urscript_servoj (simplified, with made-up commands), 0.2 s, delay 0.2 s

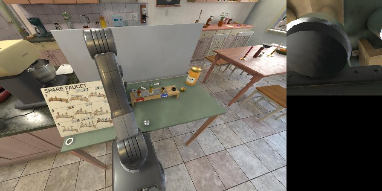R joints -9 45 83 4 63 -164, 538 26 52, -21 3 -98, -16 -99 0, 18. Torso joints 540. Base. Head -14 46. Camera -89 -19 662, 68 -17 -72, -24 -97 0
servoj([-0.1597, 0.7895, 1.4522, 0.0740, 1.0992, -2.8633])
rq_move(213)
set_torso([0.540])
set_base([0.000, 0.000, 0.0000])
set_head([-0.2386, 0.7977])

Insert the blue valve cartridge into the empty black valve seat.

servoj([-0.1605, 0.7871, 1.4515, 0.0740, 1.1022, -2.8623])
rq_move(255)
